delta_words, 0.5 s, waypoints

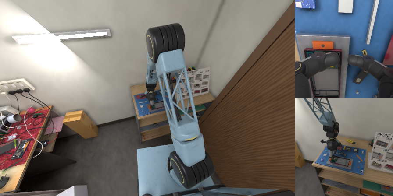R 29 810 640, 0 100 2, -28 -2 96, 14, tips 0 -20 160, 30 124 157, 0 17 160, -30 124 157. Camera 851, 0 75 66, 100 0 0

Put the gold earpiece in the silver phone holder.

R up 12 tipaway 0 close 1t500500498i500500500m500500500r500500501
